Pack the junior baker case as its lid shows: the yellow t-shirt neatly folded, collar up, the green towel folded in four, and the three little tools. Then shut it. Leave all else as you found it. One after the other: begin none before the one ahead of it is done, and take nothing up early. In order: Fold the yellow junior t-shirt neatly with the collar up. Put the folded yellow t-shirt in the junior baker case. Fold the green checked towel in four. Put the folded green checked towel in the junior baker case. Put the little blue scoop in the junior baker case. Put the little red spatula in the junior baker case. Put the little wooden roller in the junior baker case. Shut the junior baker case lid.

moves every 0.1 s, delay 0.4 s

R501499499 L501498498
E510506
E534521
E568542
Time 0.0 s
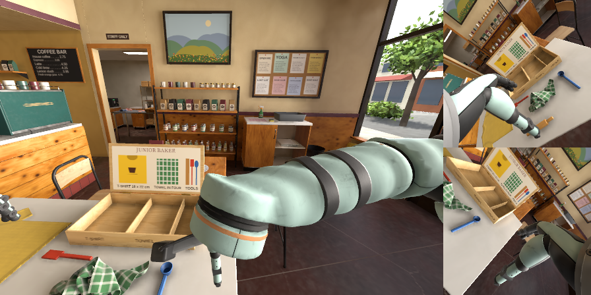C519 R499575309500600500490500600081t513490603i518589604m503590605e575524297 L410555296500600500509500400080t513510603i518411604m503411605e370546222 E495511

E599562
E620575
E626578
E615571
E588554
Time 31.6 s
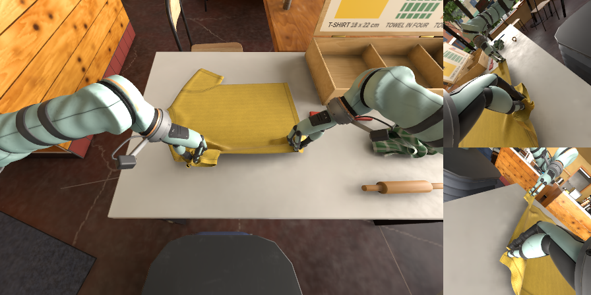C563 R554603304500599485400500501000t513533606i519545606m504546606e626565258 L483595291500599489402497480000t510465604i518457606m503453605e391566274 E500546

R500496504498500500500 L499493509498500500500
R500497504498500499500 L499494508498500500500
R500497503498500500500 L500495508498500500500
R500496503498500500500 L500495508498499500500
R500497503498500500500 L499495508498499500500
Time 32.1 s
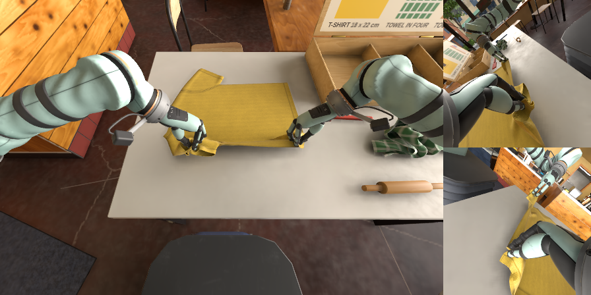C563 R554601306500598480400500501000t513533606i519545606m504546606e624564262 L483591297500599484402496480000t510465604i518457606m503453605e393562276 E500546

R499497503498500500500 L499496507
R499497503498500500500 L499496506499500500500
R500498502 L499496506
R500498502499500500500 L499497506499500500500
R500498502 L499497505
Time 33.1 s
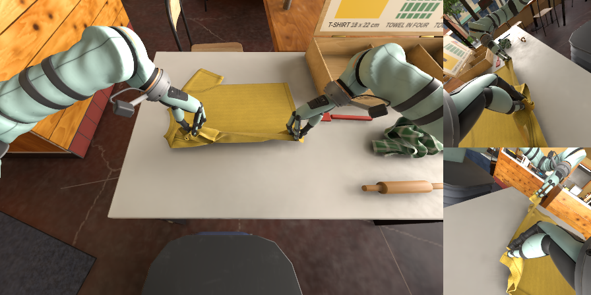C563 R554600310500596473400500501000t513533606i519545606m504546606e621564266 L482588305500598478402495480000t510465604i518457606m503453605e396560280 E500546

L499498503499500500500
R500499500499500499500 L499498502
R500499500
L500499500
hold
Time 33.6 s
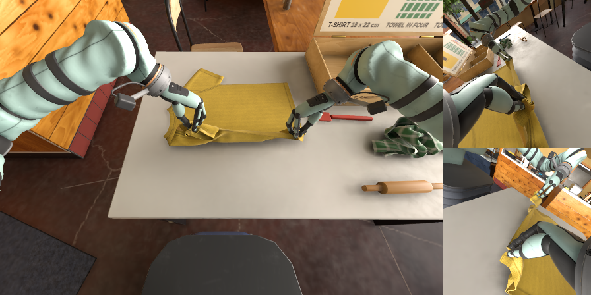C563 R554599311500596471400500501000t513533606i519545606m504546606e620564268 L482587307500597476402495481000t510465604i518457606m503453605e397559281 E500546

hold
R500499500 L499498500
R500499501499500500500 L499499502499500500500
R500499502 L499499504498500500500
R500499502499500500500 L500499505498500500500
R500499501498500500500 L500500505498500500500
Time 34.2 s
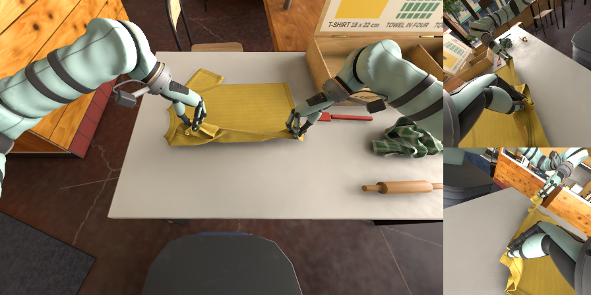C563 R554600311500595470400501501000t513533606i519545606m504546606e619564268 L482587308500597475402495481000t510465604i518457606m503453605e398559281 E500546

R500499502498500500500 L499500505497500500500
R499499503498500500500 L499500506497500500500
R499499503497500500500 L500501507497499500500
R500500503497500500500 L499502508496500500500
R500500504497500500500 L499502509496500500500
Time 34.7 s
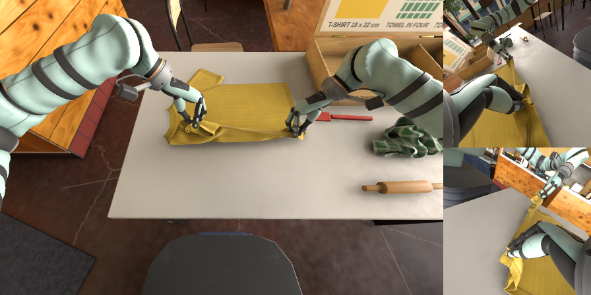C563 R554600313500594467400501501000t513533606i519545606m504546606e618564270 L482588311500596471402494481000t510465604i518457606m503453605e399559282 E500546

R500500504497500501500 L499503510496500500500
R500500504497500500500 L499503511495500500500
R500501504496500500500 L500504511495500500500
R499501505496500500500 L499505512495500500500
R499502505496500500500 L499505512495500500500
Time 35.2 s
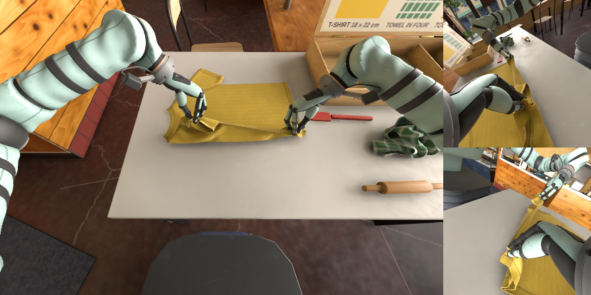C563 R554600315500592462400500500000t513533606i519545606m504546606e616564272 L482589316500593464402493481000t510465604i518457606m503453605e402560284 E500546

R500501504496500500500 L499506511495500500500
R500501504497500500500 L499507511495499500500
R500502504497500500500 L499507511495500500500
R500503504496500500500 L499508511496500500500
R499503503497500500500 L499509510496500501500
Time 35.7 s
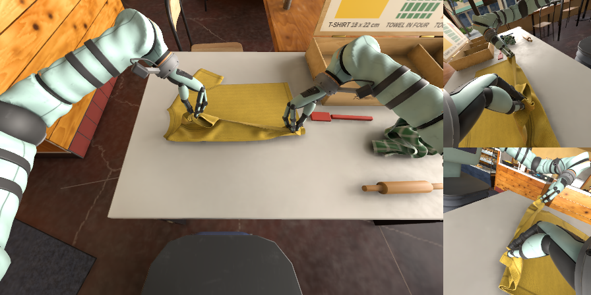C563 R554602318499589454400500500000t513533606i519545606m504546606e612565276 L482593322500589454402491483000t509465604i518457606m503453605e408561287 E500546

R499502503497500500500 L499509509496500501500
R500502503497500500500 L499508508496500500500
R500502502498500499500 L499508507497500500500
R500502502498500499500 L499508506497499500500
R499502501498500500500 L499507504497499500500
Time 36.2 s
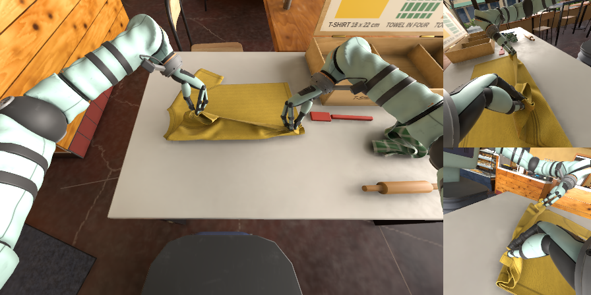C563 R553604320499586448400499500000t513533606i519545606m504546606e608565279 L482598329500584445402489484000t509465604i518457606m503453605e416562291 E500546

R499501500498500500500 L499506504498500500500
R500501501 L499505504
R500501501499500500500 L499504503499500501500
R500500500 L500503502498500501500e516505502
R500500500499500500500 L500503501e516506501
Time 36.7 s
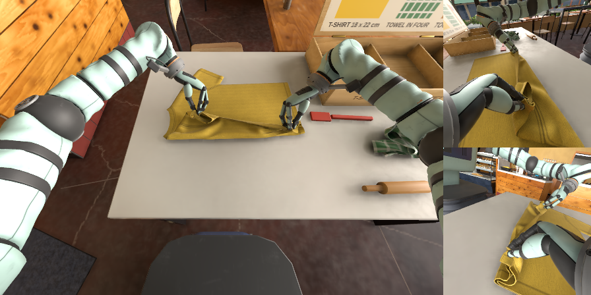C563 R553606322499583444400500500000t513533606i519545606m504546606e605566282 L481603333501580440402489484000t509465604i518457606m503453605e423564293 E500546

L499502500499500500500e511503501
hold
hold
hold
hold
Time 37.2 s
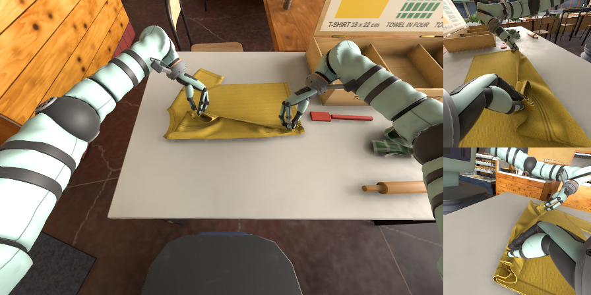C563 R553607323499582442400499501000t513533606i519545606m504546606e603566283 L481606335500578437402488485000t509465604i518457606m503453605e429566294 E500546

R499498497 L500496497
R499497496 L500495496
R500496496 L499494495e502503499
R500496496500501499500 L499494495499500500500e503504499
R499496495 L499494494e501502500
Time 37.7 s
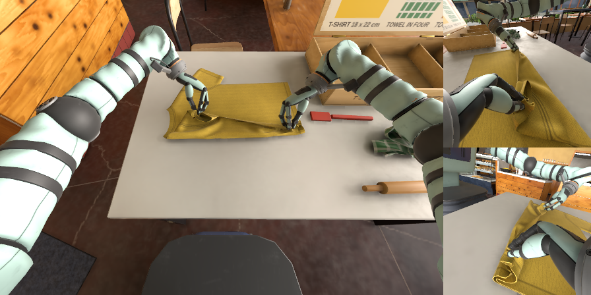C563 R553607323499582442400500501000t513533606i519545606m504546606e603566283 L481605335500578437402488485000t509465604i518457606m503453605e429565294 E500546

R499496494 L499493494499500500500
R500496494 L499492493
R500496493 L499492492499500500500
R499496493500501499500 L499494492498500500500
R499497493 L499496492
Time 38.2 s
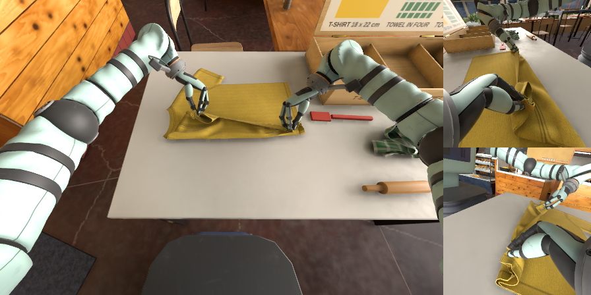C563 R553605321500582442400500501000t513533606i519545606m504546606e605566282 L481603333500577436402487485000t509465604i518457606m503453605e428567293 E500546

R500498493 L499498492499500500500
R500499493 L499499493498500500500
R499499493499501499500 L500499493
R499500494 L500500493
R500500495 L499501494499500500500
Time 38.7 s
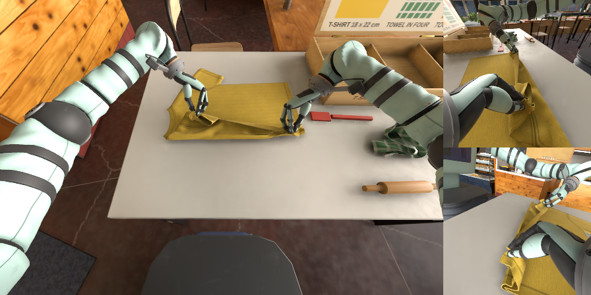C563 R553604318500582442400501502000t513533606i519545606m504546606e608565280 L481601329499576435402487485000t509465604i518457606m503453605e424567292 E500546

R500500495 L499501495
R500500496 L499502496
R500500496 L499502496
R499500497500501500500 L499501496499500500500
R499499497 L499500497
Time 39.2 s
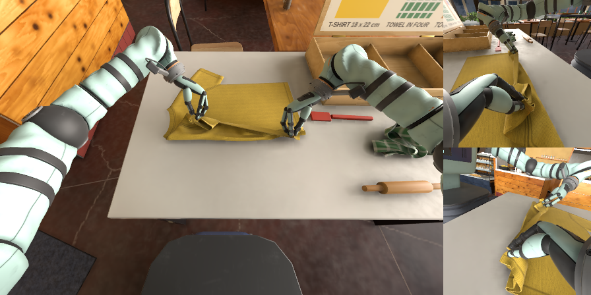C563 R553605315500581442400502503000t513533606i519545606m504546606e610566278 L481602326499574433402486486000t509465604i518457606m503453605e422568291 E500546

hold
hold
R500499499
hold
hold
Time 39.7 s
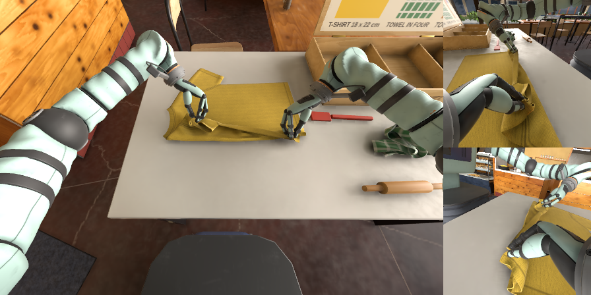C563 R553606314499581442400502504000t513533606i519545606m504546606e611566277 L481603325499573432402486486000t509465604i518457606m503453605e421570290 E500546

R500497499501500499500 L500496497501500500500
R500496498502500499500 L500493496502500500500
R500495498503499500500 L499492496503499500500
R500495498 L499491495503500500500
R500496498502500500500 L499491495503500499500
R500496499503500500500 L500491496503500499500
R500495498503499500500 L500491495503500500500
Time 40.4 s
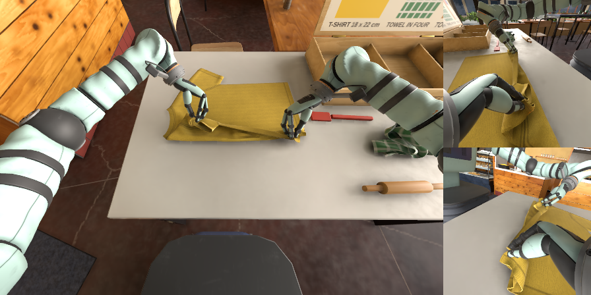C563 R553605314500582443400503504000t513533606i519545606m504546606e611566276 L481601324499575434402486486000t509465604i518457606m503453605e420569290 E500546

R500495498503499500500 L500490494503500500500
R500495498503500500500 L500490494504500500500
R500495497503500500500 L499489494504500500500
R500495497503499500500 L499489493504500500500
R500495497504499501500 L500489492505500500500
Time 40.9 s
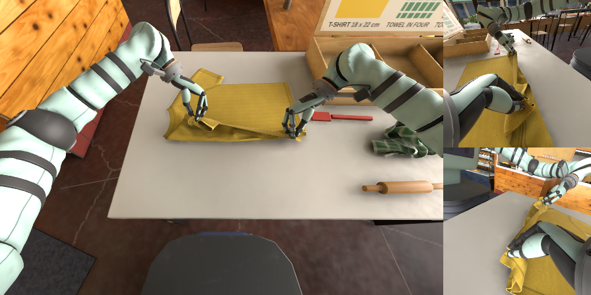C563 R553603314501585447400502503000t513533606i519545606m504546606e613565275 L482597322500579438402488485000t509465604i518457606m503453605e416569289 E500546

R500495497504500501500 L500489492505500500500
R500495497504500500500 L500489491505500499500
R500495496505499500500 L500490490506500499500
R500495496505499500500 L500491490506500500500
R500495496505499500500 L500491489506500500500
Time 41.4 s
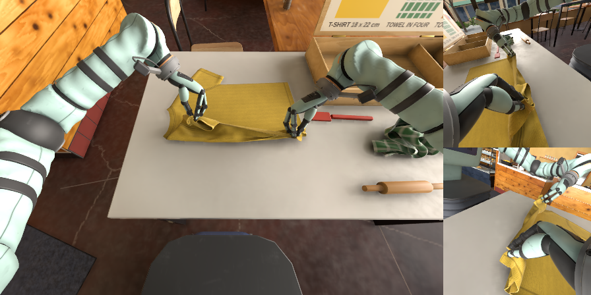C563 R554602313500588453400501502000t513533606i519545606m504546606e615564274 L482592319500584446402489484000t509465604i518457606m503453605e412567287 E500546

R500496495505499500500 L500492488506500500500
R500497495505499500500 L500495487507500500500
R500498495506499500500 L500497487507500499500
R500498494505500500500 L500498486506500499500
R500498493505500500500 L500499484506501500500
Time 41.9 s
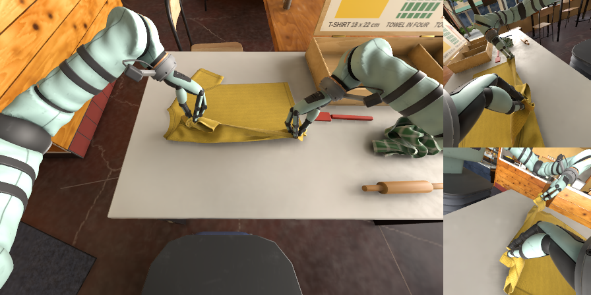C563 R554600312501592462400501501000t513533606i519545606m504546606e617564271 L482588315500590456402491482000t509465604i518457606m503453605e407566285 E500546

R500499493505500500500 L500500483507501500500
R500499492505500500500 L500500483507501500500
R500500491504500500500 L500500482507501500500
R500500491504500500500 L500500482507501499500
R500500492505500500500 L500502482506501499500e496509492
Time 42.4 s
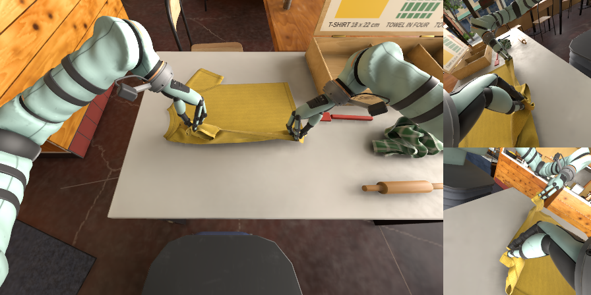C563 R554600309501596472400501500000t513533606i519545606m504546606e620563267 L483588307500595468402494482000t509465604i518457606m503453605e402568282 E500546

R500500492505500500500 L500503483506501500500e497509493
R500501492504500500500 L500504483505501500500
R500502493503500500500 L500507483503501500500
R500502494503500500500 L500509485503501500500
R500504493503500500500 L500510485503501500500
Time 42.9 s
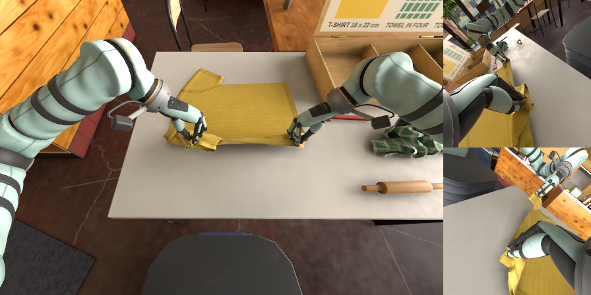C563 R554601306500598480400501501000t513533606i519545606m504546606e624564262 L483589299500598481402497483000t509465604i518457606m503453605e398571277 E500546

R500504493503500500500 L500511486503501500500
R500503494503500500500 L500511487503500500500
R500503494 L500510488503500500500
R499503494502500500500 L500509489503501500500
R500503495503500500500 L499508491502501500500
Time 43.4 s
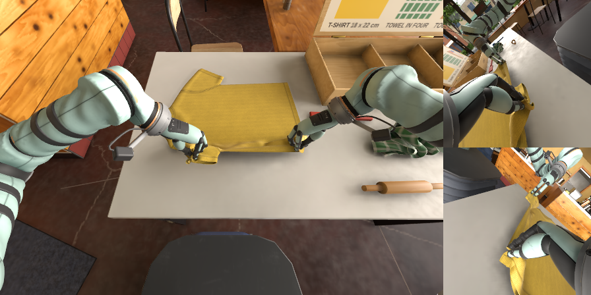C563 R554603303500599487400500501000t513533606i519545606m504546606e626564258 L484595291500599489401498485000t509465604i518457606m503453605e395575273 E500546

R500503495503500500500 L499507492502500500500
R500502495 L500507492
R500502496502499500500 L500506493502500500500
R500502496503500500500 L500506493e501511493
R500502496 L500505494501500500500
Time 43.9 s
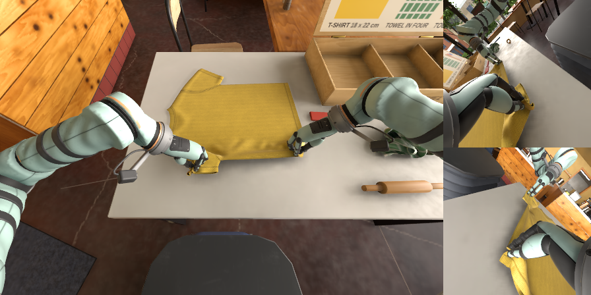C563 R554606300500600492400500501000t513533606i519545606m504546606e628565254 L484601286500600494401499485000t509465604i518457606m503453605e394580269 E500546

R500501496502500499500 L499505495501500500500
R500501497 L499505495501500500500
R500501497501500500500 L500504495501500500500
R500501497502500500500 L500503496502500500500
R500500497 L500503497
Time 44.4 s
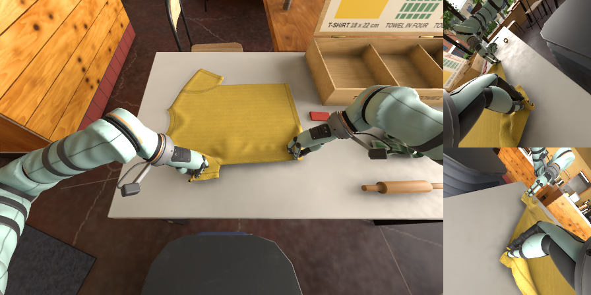C563 R554607299500600496400500501000t513533606i519545606m504546606e629566252 L484605282500600497401499485000t509464604i518457606m503453605e394584266 E500546

R500500497501500500500 L499503497
R500501498 L499503497501500500500
R499501498501500500500 L500503497
R499500498 L500502497
R500500498501500500500 L499502498501500500500
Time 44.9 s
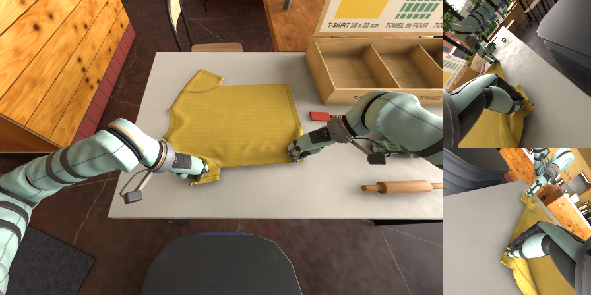C563 R554609298501600498400501501000t513533606i519545606m504546606e629566250 L484608281500600499401500485000t509464604i518457606m503453605e394587263 E500546

L499501498
hold
hold
hold
R500500498 L500500499
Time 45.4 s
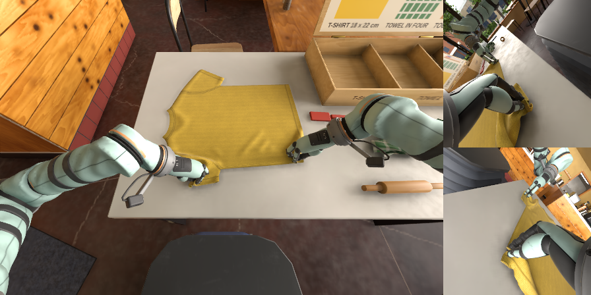C563 R554610297500600500400500501000t513533606i519545606m504546606e630567249 L484610280500600500401500485000t509464604i518457606m503453605e394588261 E500546

R500501498 L499501499
R500501499 L499501499
R500501499 L499501499
L499501499
hold
L499500500499500500500
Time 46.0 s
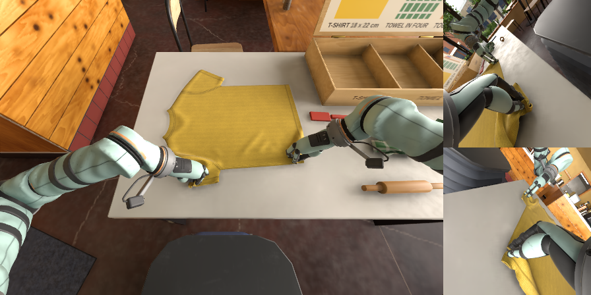C563 R554610297500600500400500501000t513533606i519545606m504546606e630567249 L484610280500600500401500485000t509464604i518457606m503453605e394589261 E500546

hold
hold
R500499499 L500499499
hold
hold
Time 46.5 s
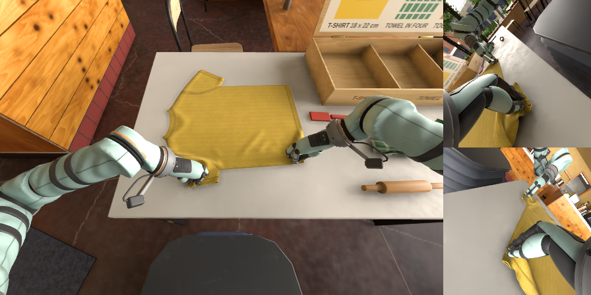C563 R555611297500600500400500501000t513533606i519545606m504546606e630568249 L484611280500600499401500485000t509464604i518457606m503453605e393589261 E500546

hold
R500499499
L500499499
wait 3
Rt503530486i497481491m500491495 Lt506476488i498517492m501507496
Rt501511495i499496498m500501498 Lt504494496i500501498m501497499
Rt500491498i499512499m500513499 Lt503515500i500484500m501488500
Rt500485499i499515500m500511499 Lt503521501i500480500m501488500
Rt500481499i499517499m500514500 Lt503523501i499480499m500486500
R499498499t500488500i500510499m500507500 Lt501512500i499485498m500492500
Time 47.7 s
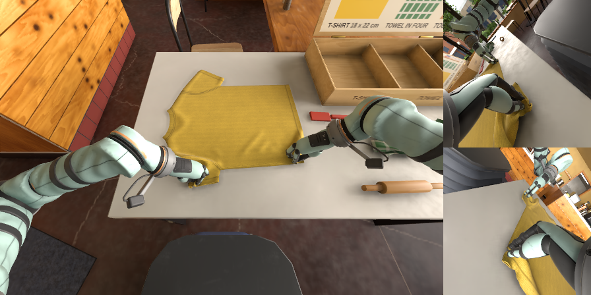C563 R555611297501600500400501501000t513533606i519545606m504546606e630567249 L484611280500600499401500485000t509465604i518457606m503453605e394589261 E500546

Rt500495500i500503499 Li499490498m500496500
Lt500499500i500499500
Lt500499500i500503501
Li501505501
Rt500501500 Lt500496500i500501501
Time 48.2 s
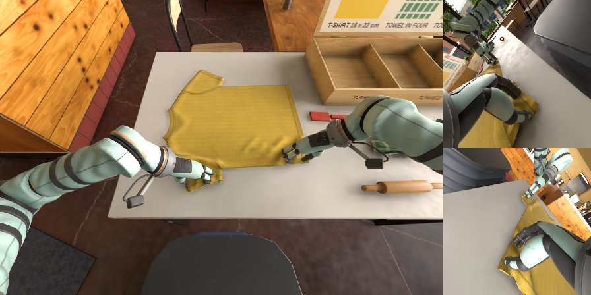C563 R554611297501600500400501501033t512517604i518562605m504562605e630567249 L484611280500600499401500485038t513486604i517434604m504436605e394589261 E500546

Lt500491499i500503500m500502500
Lt500490499i500504500m500503500
Lt500493499
Lt500497500m500503500
Lt500500501
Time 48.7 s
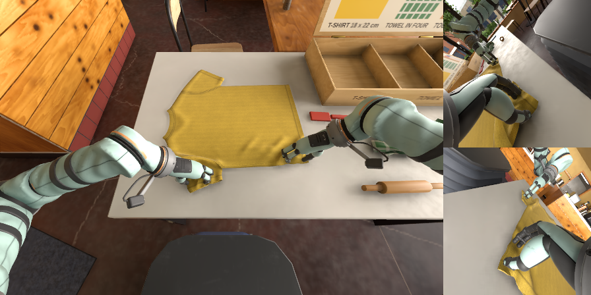C563 R554611297501600500400501501033t513517605i518562605m504562605e630567249 L484611280500600499401500485035t513483604i518435605m504436605e394589261 E500546

Lt500501500
Lt500501500m500501500
Lt500501500
hold
Lt500501500i500499500
Lt500501500
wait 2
Lt500501500
R500498499 L499498499
R500495500 L499494500
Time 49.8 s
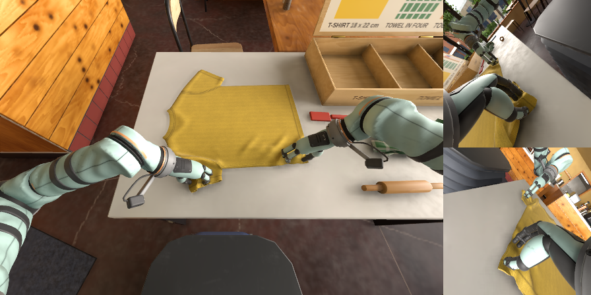C563 R554611297501600500400501501032t513517605i518562605m504562605e630567249 L484611280500600499401500485025t513477604i518438605m504441605e394589261 E500546

R499490502 L499489501
R499484503500499501500 L498484502501500500500t500506500i500499500m500496500
R500479503 L498479503t500507500i500498500
R500477503 L499477504
R500478503 L499478503
R500482502 L498482502
R499487501 L499487501
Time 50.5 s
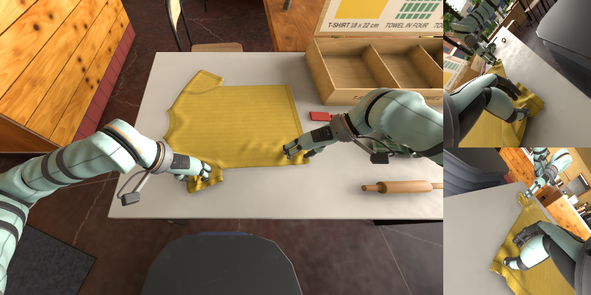C563 R554606298500600500400500500032t513517605i518562605m504562605e630565250 L483606281500600500401500485029t513481604i518438605m504439605e393586263 E500546

hold
L500497500
R500499499
L499499499
R500498500501501500500t500502500i500498500m500498500 L499499500t500497500i500503500m500503500
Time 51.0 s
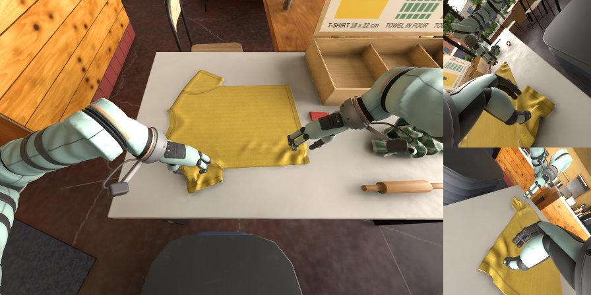C563 R554597300500600500400500500032t513517605i518562605m504562605e630560252 L483597282500600500401500485035t513485604i518436605m504437605e392578269 E500546

R500496503501503500500t500504499m500499500 L499497505500498500500i500502500m500501500
R500495505500505500500t501510498i500495499m500497499 L499495510500496500500t501487498i500508499m500503499e502501502
R500495507500506500500t500502500i500499500m500499500 L499495512501495500500t500499500i500501500m500500501
R500495508500506500500t500505500i500497500m500498500 L500495513501494500500t501491499i500507499m500504500
R500494509500507500500t499495501i500501501m500500501 L500494515500494500500t500504502i500499501m500501501
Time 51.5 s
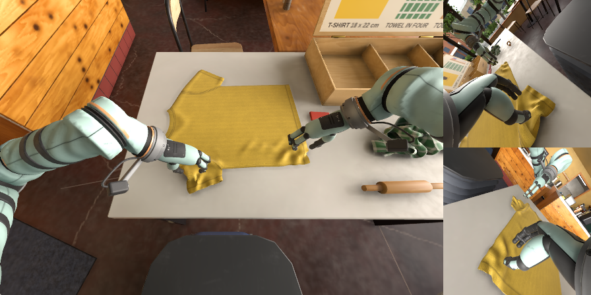C563 R554597300500600501400500501030t513518605i518561605m504561605e630560252 L483596283500600500401500485033t513484604i518438605m504438605e392577269 E500546

R500494509500507500500 L499494516500494500500t500496500i500503500m500502500
R501494510500508500500i500502500 L499494518500493500500t499505501i500497501m500499500
R501493512501510500500t500498500i500501500 L499493521501491499500
R501493514501511500500 L499493523501491499500
R500493515500511500500 L499493525500490500500t500502500
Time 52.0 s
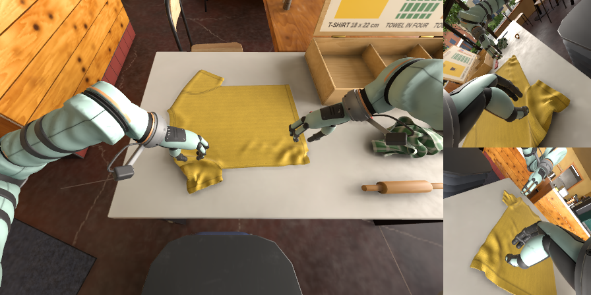C563 R555594305500600500401500513024t513522604i518558605m504559605e630558253 L482594291500600500403500475023t513477604i518443605m504441605e393576271 E500546

R500493517500513500500 L499494528500489500500e508499508
R501494519501514500500 L499494531501488500500e509500508
R501493520501515500500 L499494533501487500500e510498509
R501493521500516500500 L499494534501486500500e511497510
R501495522500516500500 L499495536501486500500e513497511
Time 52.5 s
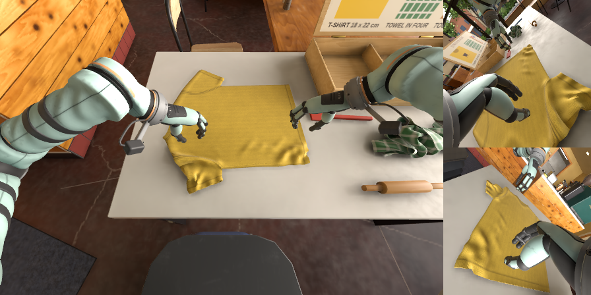C563 R555591313500600500405500532028t512519604i518560605m504560606e629557256 L482591304500600500409500458028t512481604i518441606m504440605e395573274 E500546

R501496523501517500500 L499496538501485500500e515497512
R502496524501518500500 L500498540501484500500e517498512
R502497525501518500500 L500498541501484500500e519498512
R501498525501518499500 L500499541501485500500
R501499524501518499500 L500501541501485500500
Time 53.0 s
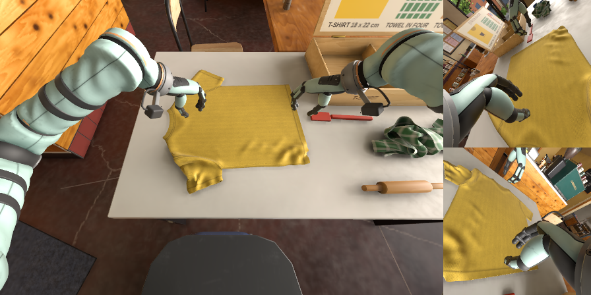C563 R556589325500600500419500559028t512519604i518560605m504560606e626556261 L481589324500600500423500437028t512481604i518441606m504440605e400571279 E500546

R501501524501518500500 L500502541501484500500
R501502524501517500500 L500503540502485500500
R501502523501517500500 L500504538502486500500
R500503522501516500500 L501504536501486500500
R500504520501515499500 L500505533501487501500
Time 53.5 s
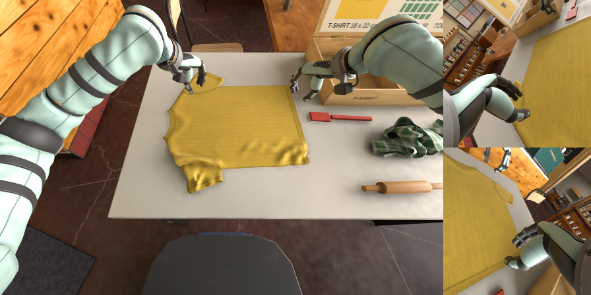C563 R557589340500600500444500583028t512519604i518560605m504560606e621557268 L481590347500600499445499417028t512481604i518441606m504440605e410569286 E500546

R501505519501514499500 L500506529502488501500
R501505518500513500500 L500505526502488500500
R501505516500512500500 L500505523501490500500
R500505514501510499500 L500507519501492500500
R500505513501508499500 L500508516502494500500
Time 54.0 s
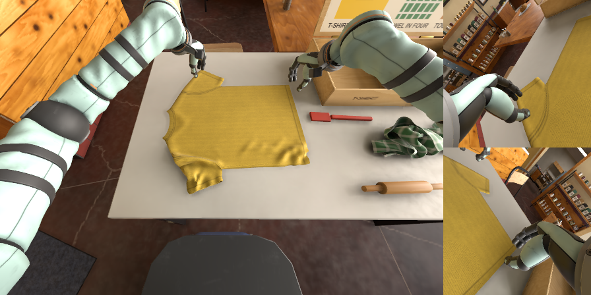C563 R557592353500600500472500596028t512519604i518560605m504560606e615559275 L481593368500600499468499405028t512481604i518441606m504440605e423566292 E500546

R500508511501506500500 L500509513501496500500
R500511510501504500500 L500511511501497501500
R501513509500503500500 L499511510501497501500
R500513508500503500500 L499510509501497500500
R500513507 L500510507501497500500
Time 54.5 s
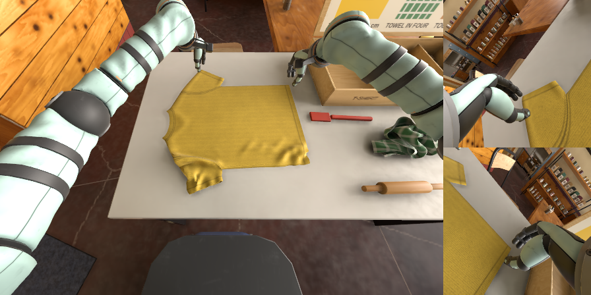C563 R558596362500600500491500600028t512519604i518560605m504560606e608561281 L482598380501600499483500401028t512481604i518441606m504440605e435563295 E500546

R500511506501502500500 L500508505501498500500
R500505503 L499503502
hold
L499498497500499500500
hold
